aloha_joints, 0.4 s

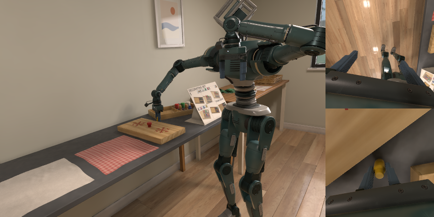R joints 74 70 -114 80 -89 50 12, 400 -489 838, 0 0 -100, 0 -100 0, 31. L joints 117 68 -91 118 -69 106 -127, 359 293 1222, 0 0 -100, 1 -100 0, 110. Torso joints 503. Base. Camera 996 1000 1336, -38 -89 -25, -91 41 -8
[2.049, 1.185, -1.593, 2.052, -1.207, 1.853, -2.215, 1.00, 1.298, 1.218, -1.997, 1.399, -1.555, 0.880, 0.202, 0.28, 0.503, 0.000, 0.000, 0.000]

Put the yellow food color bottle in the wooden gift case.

[2.049, 1.185, -1.593, 2.052, -1.207, 1.853, -2.215, 1.00, 1.298, 1.218, -1.997, 1.399, -1.556, 0.880, 0.203, 0.21, 0.503, 0.000, 0.000, 0.000]
